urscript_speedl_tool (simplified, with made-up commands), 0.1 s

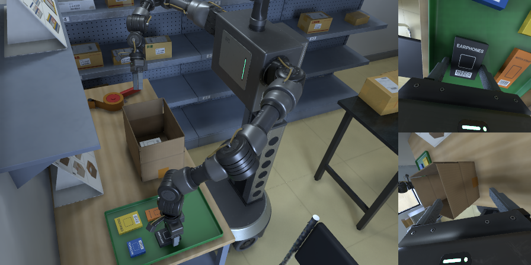R -230 883 1229, 6 81 -59, -33 57 75, 110. L -33 1102 608, 0 100 0, -44 0 90, 70. Base. Camera 1123, 4 68 73, 100 -6 0

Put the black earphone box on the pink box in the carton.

right: speedl(in_tool([0.000, 0.000, 0.000, 0.00, 0.00, 0.00]), a=5)
right: rq_move(1)
left: speedl(in_tool([-0.006, 0.006, 0.005, 0.00, 0.00, 0.00]), a=5)
left: rq_move(110)
set_base([0.000, 0.000, 0.00])
